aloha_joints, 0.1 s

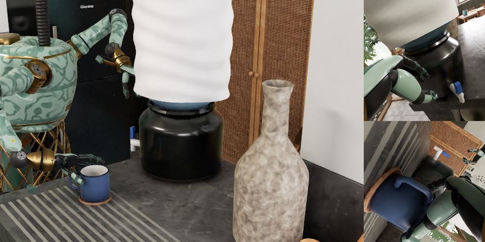R joints 49 104 80 85 -144 59 -36, 343 -437 76, 94 -16 -31, 18 98 4, 81, tips 13 -16 100, 17 92 103, 4 96 102. L joints 129 29 61 130 44 39 -58, 373 -43 192, 8 -48 -87, -92 31 -26, 29, tips 13 -18 105, 17 -60 106, 4 -61 105. Torso joints 708. Camera 784 -1769 735, -13 93 -34, 99 14 1
[2.258, 0.499, 1.070, 2.270, 0.769, 0.683, -1.020, 0.37, 0.013, -0.018, 0.105, 0.017, -0.060, 0.106, 0.004, -0.061, 0.105, 0.848, 1.809, 1.397, 1.481, -2.509, 1.024, -0.636, 1.00, 0.013, -0.016, 0.100, 0.017, 0.092, 0.103, 0.004, 0.096, 0.102, 0.708]

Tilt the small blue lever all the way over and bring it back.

[2.259, 0.500, 1.071, 2.273, 0.769, 0.684, -1.019, 0.37, 0.013, -0.018, 0.104, 0.017, -0.060, 0.106, 0.004, -0.061, 0.105, 0.845, 1.904, 1.406, 1.564, -2.529, 1.030, -0.626, 1.00, 0.011, -0.022, 0.097, 0.018, 0.100, 0.097, 0.004, 0.101, 0.098, 0.708]
